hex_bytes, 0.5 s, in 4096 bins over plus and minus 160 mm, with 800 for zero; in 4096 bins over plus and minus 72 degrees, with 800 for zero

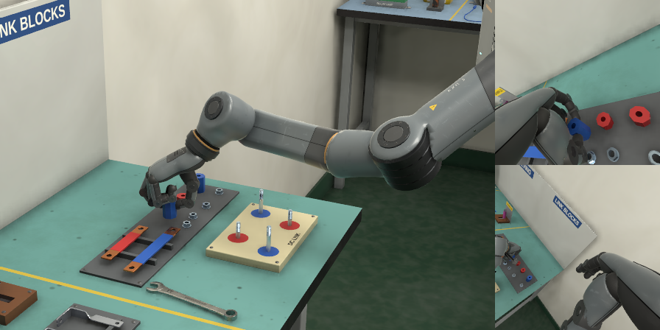R 102 266 1654, 0 100 0, -100 0 9, 96, tips 17 -13 122, 29 106 124, 6 107 125, -18 107 121. L -133 682 1391, -1 100 1, 100 1 8, 9, tips 17 -28 107, 25 -63 109, 6 -44 69, -13 -40 61. Camera 719, 1 39 92, 100 -2 0

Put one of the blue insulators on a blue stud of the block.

8008008008008008000008008008008008008008008008008008008005F2A9553D805804800FFF8008008008008008008007FF7D97FF7F97DF
